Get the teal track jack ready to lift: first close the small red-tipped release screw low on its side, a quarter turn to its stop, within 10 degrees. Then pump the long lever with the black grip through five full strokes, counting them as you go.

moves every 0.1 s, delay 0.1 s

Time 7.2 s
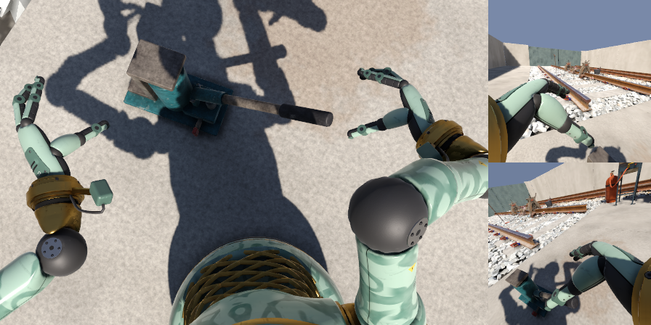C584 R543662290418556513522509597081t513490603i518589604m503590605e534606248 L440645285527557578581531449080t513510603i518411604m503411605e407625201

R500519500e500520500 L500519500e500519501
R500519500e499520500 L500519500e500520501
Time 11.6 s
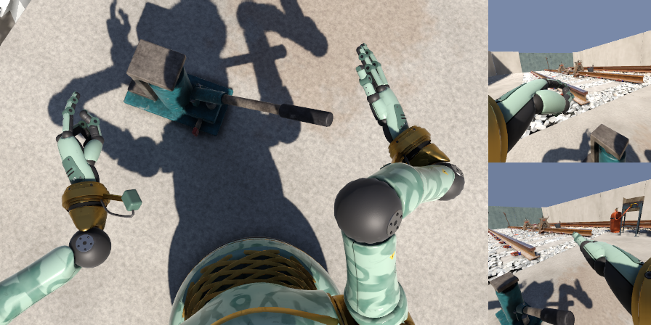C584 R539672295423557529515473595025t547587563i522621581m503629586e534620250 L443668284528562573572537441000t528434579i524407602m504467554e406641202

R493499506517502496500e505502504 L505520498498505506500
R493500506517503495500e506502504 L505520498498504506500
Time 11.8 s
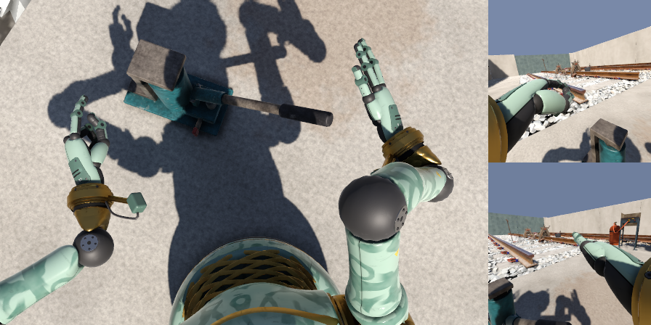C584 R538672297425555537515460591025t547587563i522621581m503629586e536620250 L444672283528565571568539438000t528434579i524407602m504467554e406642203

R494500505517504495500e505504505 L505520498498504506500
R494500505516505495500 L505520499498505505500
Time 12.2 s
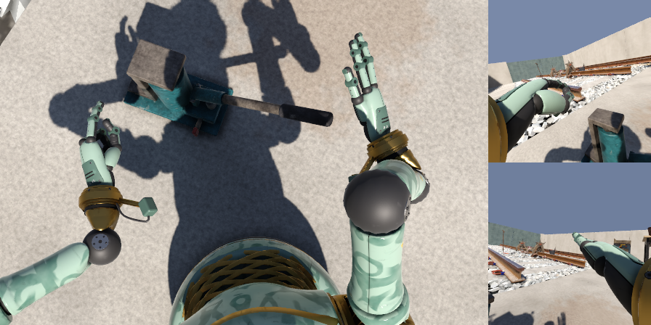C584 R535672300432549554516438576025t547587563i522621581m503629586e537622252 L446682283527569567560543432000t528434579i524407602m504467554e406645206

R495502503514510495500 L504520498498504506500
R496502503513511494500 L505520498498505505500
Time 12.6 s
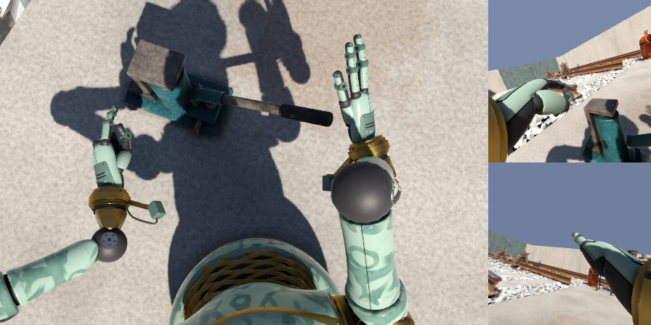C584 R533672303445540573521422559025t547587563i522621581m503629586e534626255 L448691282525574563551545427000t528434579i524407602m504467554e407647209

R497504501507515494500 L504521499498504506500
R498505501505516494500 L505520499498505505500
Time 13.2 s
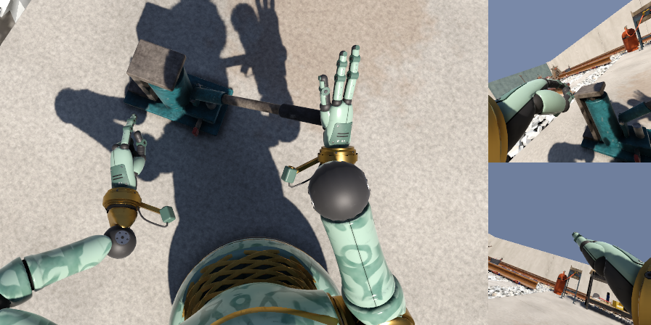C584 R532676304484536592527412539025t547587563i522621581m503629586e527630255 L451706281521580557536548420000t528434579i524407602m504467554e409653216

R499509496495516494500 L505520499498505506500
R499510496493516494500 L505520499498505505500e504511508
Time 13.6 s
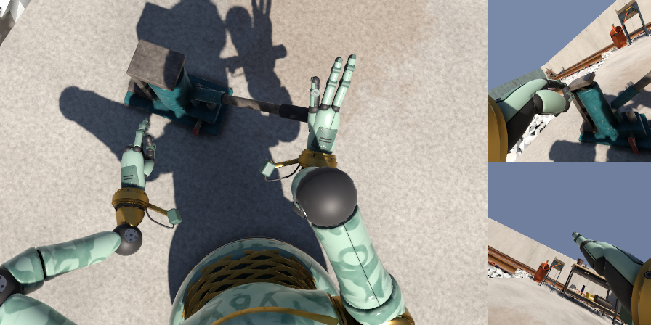C584 R532680303507543590528413540025t547587563i522621581m503629586e524629253 L452714280519583553527548416000t528434579i524407602m504467554e411656219

R499511493489512495500 L505520498498505506500e506509509
R498511492488512495500 L505520498498505506500e506508509
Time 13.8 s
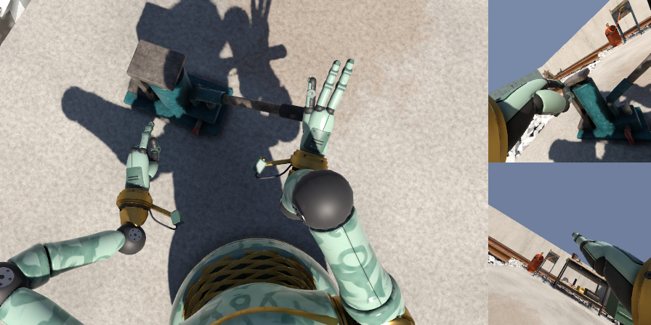C584 R532682301518549585529414543025t547587563i522621581m503629586e523629252 L453718280516584551522548415000t528434579i524407602m504467554e412658221

R498511492487511495500 L505520499498504506500e507510509
R498511491486510495500 L505520499497504505500
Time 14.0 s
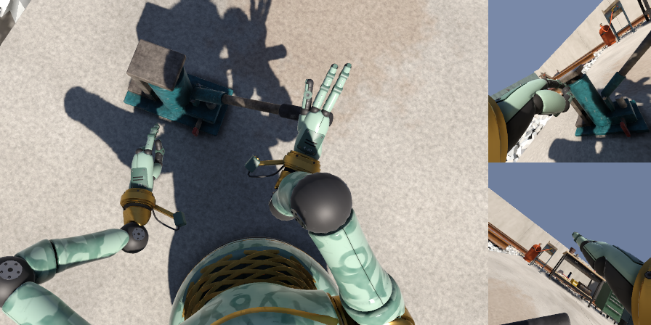C584 R532686299530557576530418549025t547587563i522621581m503629586e522628251 L455724279514586549516547413000t528434579i524407602m504467554e414661224

R498511490485509496500 L505520498497505505500
R497511490484508496500 L504520498498505506500
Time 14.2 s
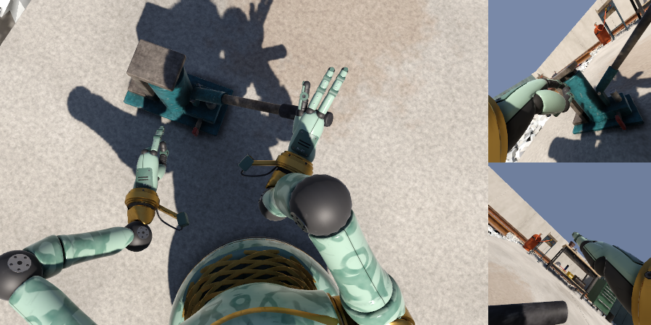C584 R532688297536562570531422554025t547587563i522621581m503629586e522627251 L455728279513587547512546412000t528434579i524407602m504467554e415662225

R497511490484507496500 L505520498498504506500
R497510489484507496500 L505520498498504506500
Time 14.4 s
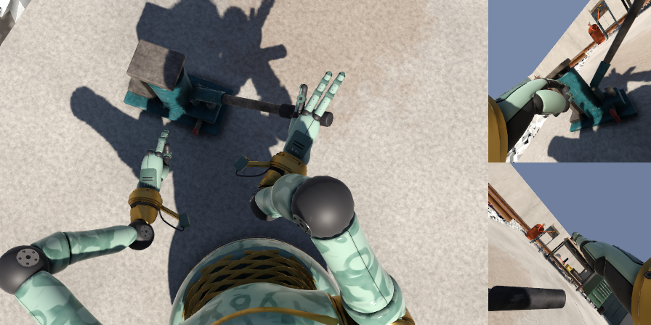C584 R531690294542569559532428561025t547587563i522621581m503629586e523626250 L456732279511588546507545411000t528434579i524407602m504467554e417665227

R497510488484506497500 L505520498498505506500
R496509489485505497500 L505518499498504505500
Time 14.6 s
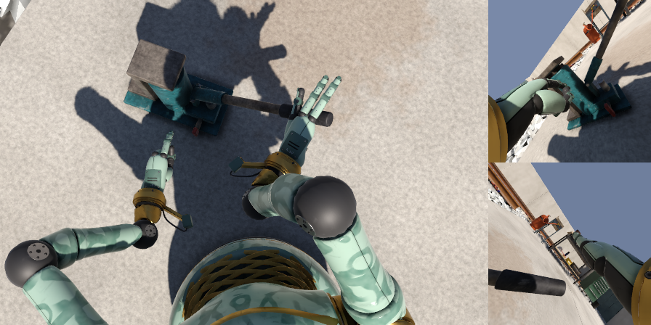C584 R531693292548574548533434568025t547587563i522621581m503629586e524626250 L457737278508589544502544410000t528434579i524407602m504467554e419667228

R497508491486504497500 L504516499498503504500
R498506492489502498500 L503512499499503503500
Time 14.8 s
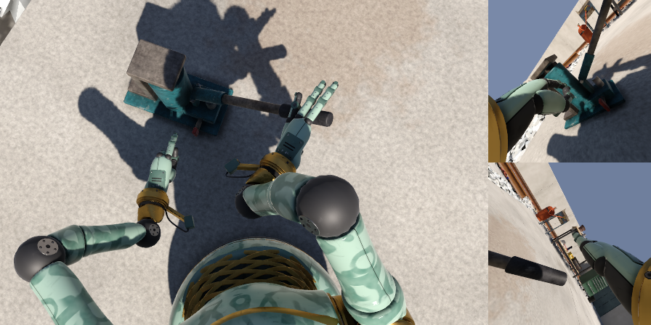C584 R530695288552578535535444575025t547587563i522621581m503629586e525626251 L458742278505591542497542409000t528434579i524407602m504467554e422670230

R499504494492501499500 L502508499499502503500
R499502496495501500500 L501506499499501502500
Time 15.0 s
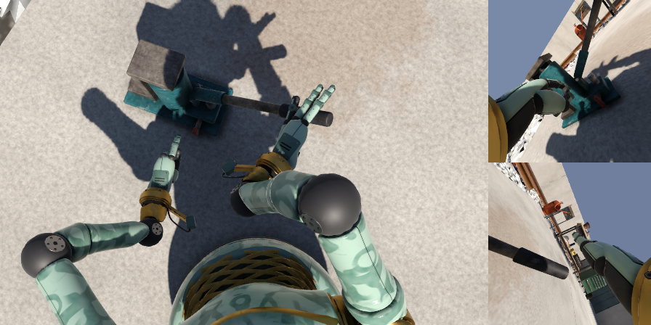C584 R530697287553580529535448578025t547587563i522621581m503629586e525626251 L459744278505591541494542409000t528434579i524407602m504467554e422671231

R500501498497501500500 L501504500500501501500
R500501499
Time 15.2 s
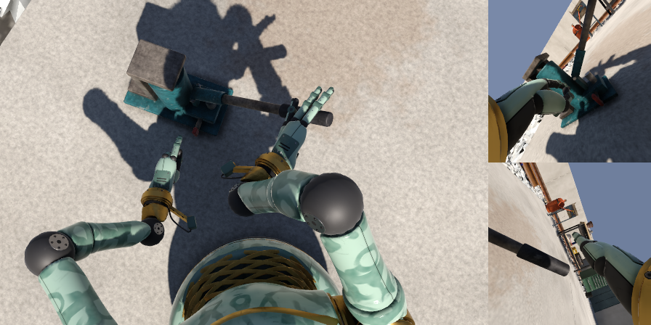C584 R529697286554581525536452580025t547587563i522621581m503629586e526626251 L459746278504591541493541409000t528434579i524407602m504467554e423672231

hold
hold
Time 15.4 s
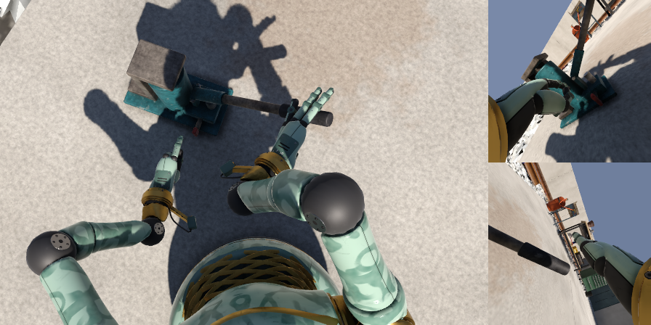C584 R529697286554581524536452580025t547587563i522621581m503629586e526626251 L459746278504591541492541409000t528434579i524407602m504467554e423672231

L500501500
L501508506
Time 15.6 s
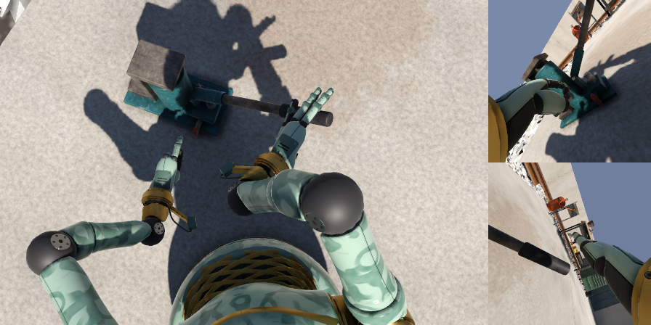C584 R529697286554581524536452580025t547587563i522621581m503629586e526626251 L459746278504591541492541409000t528434579i524407602m504467554e423672231

L503516512
L503525515
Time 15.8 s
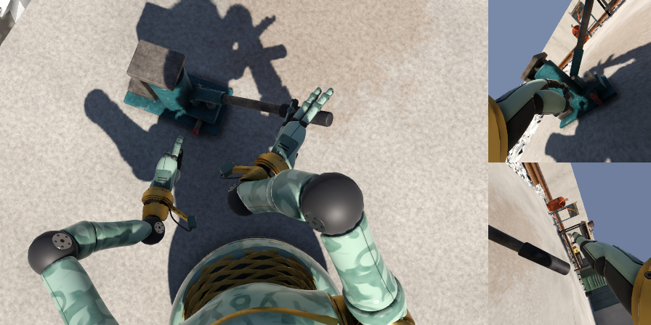C584 R529697286554581524536452580025t547587563i522621581m503629586e525626251 L459748279504591541492541409000t528434579i524407602m504467554e424673232

L503531516
L502529512
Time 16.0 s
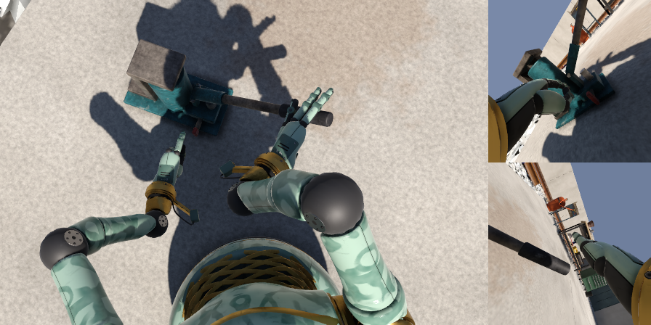C584 R529697286554581524536452580025t547587563i522621581m503629586e526626251 L460753282504591541492541409000t528434579i524407602m504467554e428677233

L501524506
L501518503
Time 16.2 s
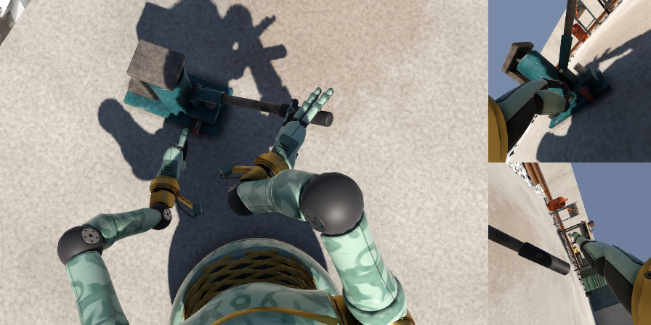C584 R529697286554581524536452580025t547587563i522621581m503629586e526626251 L460760285504591541492541409000t528434579i524407602m504467554e432683233

L502513501
L506506498
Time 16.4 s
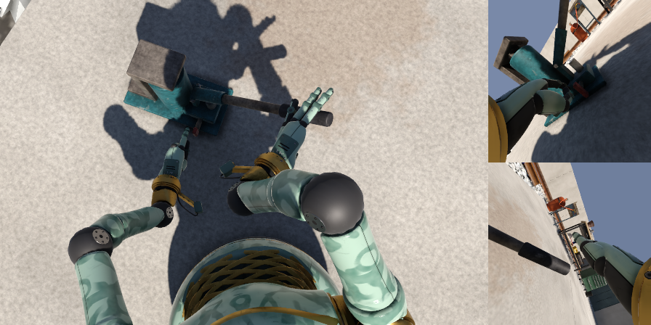C584 R529697286554581524536452580025t547587563i522621581m503629586e526626251 L461764286504591541492541409000t528434579i524407602m504467554e434686232

L510501496
L512499496
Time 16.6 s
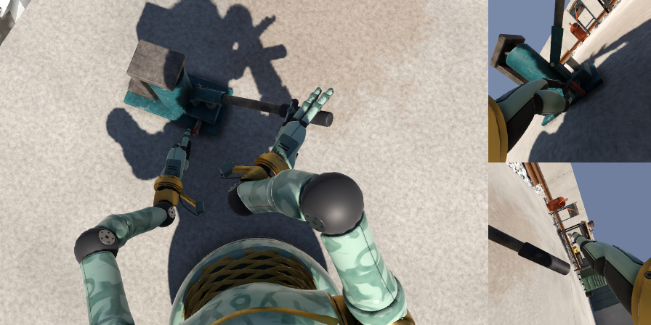C584 R529697286554581524536452580025t547587563i522621581m503629586e526626251 L462766286504591541492541409000t528434579i524407602m504467554e436688232

L513501495
L512503495
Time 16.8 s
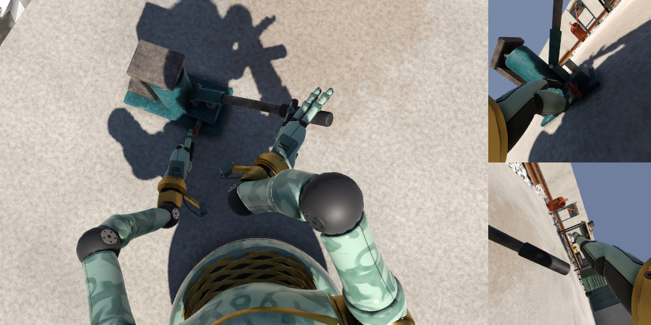C584 R529697286554581524536452580025t547587563i522621581m503629586e525626251 L464766285503591541493541409000t528434579i521407601m504467554e437688232

L511506496i505502501
L509508497i507504502
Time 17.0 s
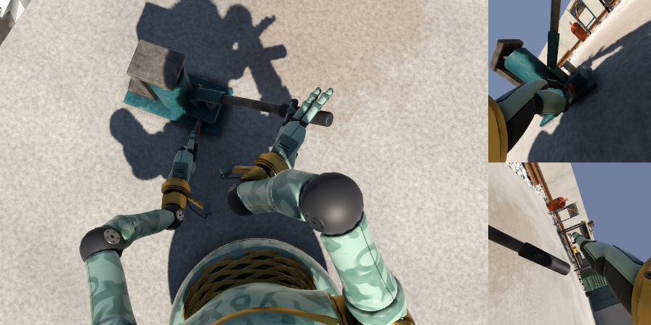C584 R529697286554581524536452580025t547587563i522621581m503629586e525626251 L466766284503591541494541409000t528434579i519405601m504467554e438689232

L508510497i508505502
L506510498
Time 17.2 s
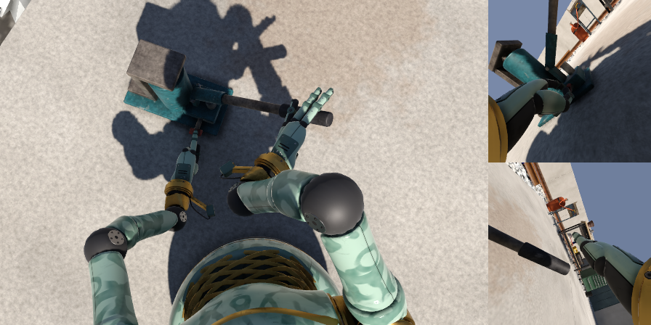C584 R529697286554581524536452580025t547587563i522621581m503629586e525626251 L467767284503591542494542409000t528434579i519402600m504467554e439691232

L504510498i508507503
hold
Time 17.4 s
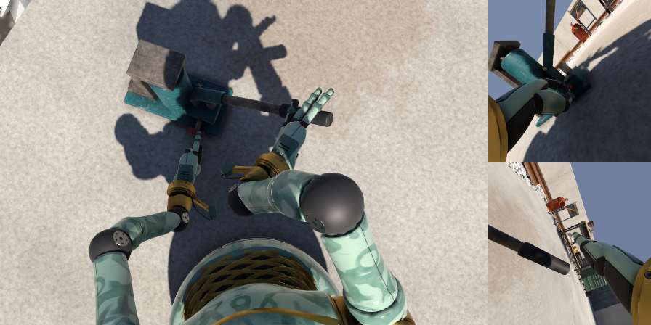C584 R529697286554581524536452580025t547587563i522621581m503629586e525626251 L468769284504591542494543410000t528434579i523401599m504467554e441692231

L501505498i504509504
Li503511505
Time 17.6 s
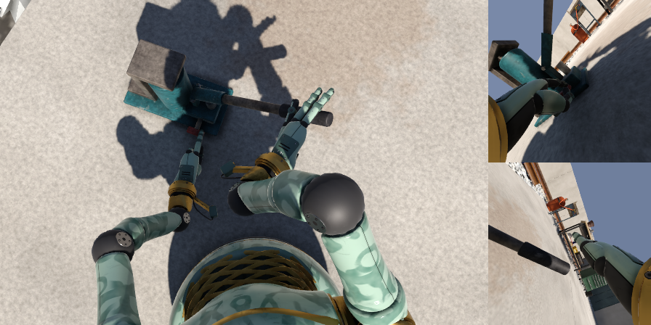C584 R529697286554581524536452580025t547587563i522621581m503629586e526626251 L469770284504590543493543410000t528434579i526399598m504467554e441693231

L501502499i502513505
L500494498i502515506e492494502
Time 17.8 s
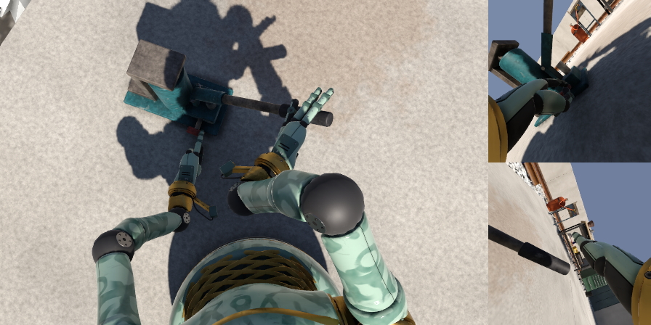C584 R529697286554581524536452580025t547587563i522621581m503629586e525626251 L469770284504590543493543410000t528434579i526398598m504467554e441693231

L499484497i501517506
L495474496i499515505
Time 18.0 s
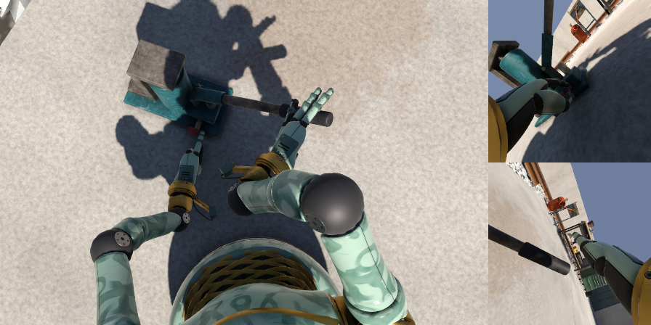C584 R529697286554581524536452580025t547587563i522621581m503629586e526626251 L469769284504591542493542410000t528434579i528403600m504467554e440692231

L491466495i497506502
L488465492i497496499
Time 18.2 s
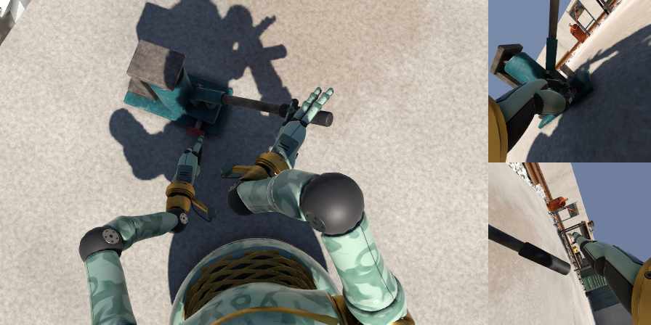C584 R529697286554581524536452580025t547587563i522621581m503629586e526626251 L468763283504591541493541409000t528434579i528414604m504467554e436687233

L486468490i497492498
L487473491
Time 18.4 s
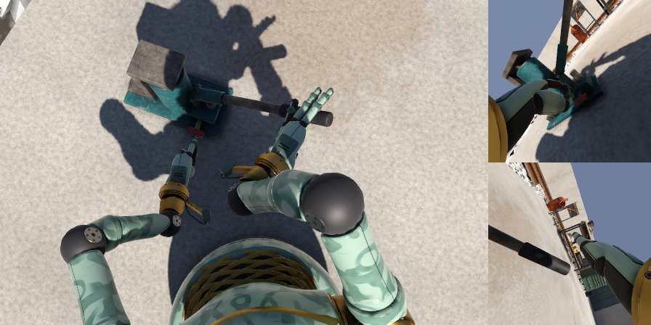C584 R529697286554581524536452580025t547587563i522621581m503629586e526626251 L465756281504591541492541409000t528434579i526415604m504467554e431681233

L489480492i499496499
L493488495
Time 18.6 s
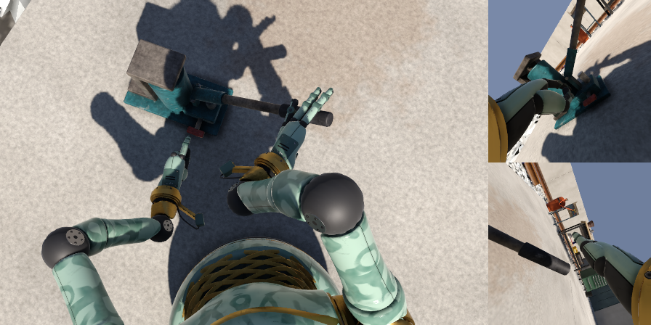C584 R529697286554581524536452580025t547587563i522621581m503629586e526626251 L462749279504591541492541409000t528434579i524409603m504467554e426675233

L496494498
L498498499
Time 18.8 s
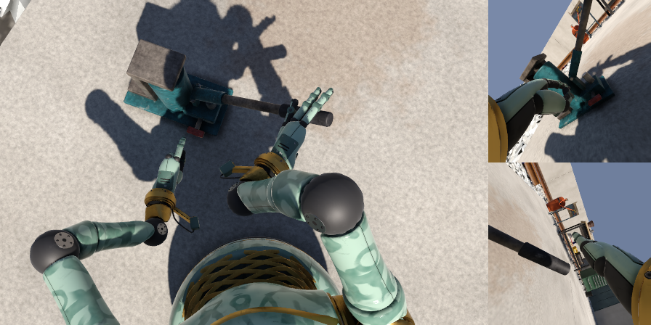C584 R529697286554581524536452580025t547587563i522621581m503629586e526626251 L460746278504591541492541409000t528434579i524408602m504467554e424672232

hold
hold
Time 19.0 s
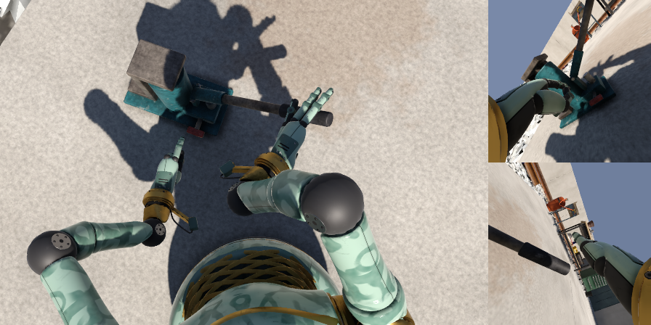C584 R529697286554581524536452580025t547587563i522621581m503629586e526626251 L460746277504591541492541409000t528434579i524408602m504467554e423672231

R503508498 L496496499
R506517497 L492492497
